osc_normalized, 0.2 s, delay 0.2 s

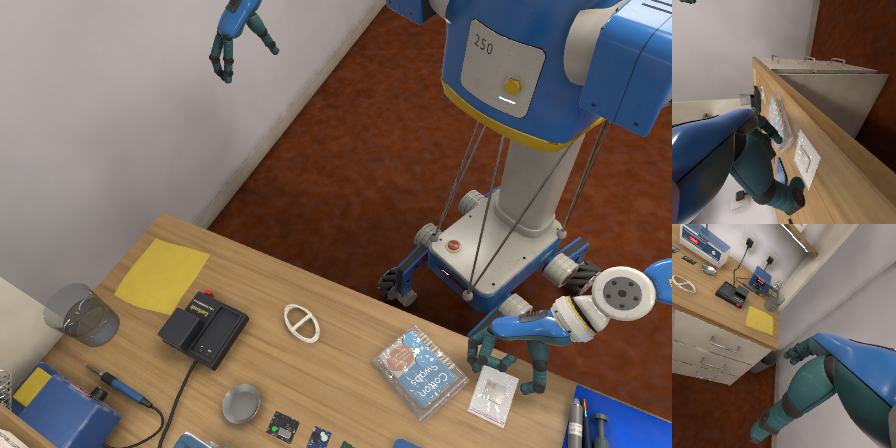R 431 -367 247, 0 0 -100, 100 0 0, 96, tips 15 -12 123, 21 106 124, 4 106 125. L 471 343 31, 64 29 -71, -41 91 0, 39, tips 15 -10 115, 15 -83 115, 6 -43 75. Base. Camera 718 428 769, -26 -54 -80, -79 60 -15

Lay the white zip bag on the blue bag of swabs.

[0.000, 0.000, 0.000, 0.000, 0.000, 0.000, -1.00, 0.000, 0.000, 0.000, 0.000, 0.000, 0.000, 0.000, 0.000, 0.000, -0.001, -0.003, -0.034, 0.000, 0.000, 0.000, 0.19, 0.000, 0.000, 0.000, 0.000, 0.000, 0.000, 0.000, 0.000, 0.000, 0.000, 0.000, 0.000]
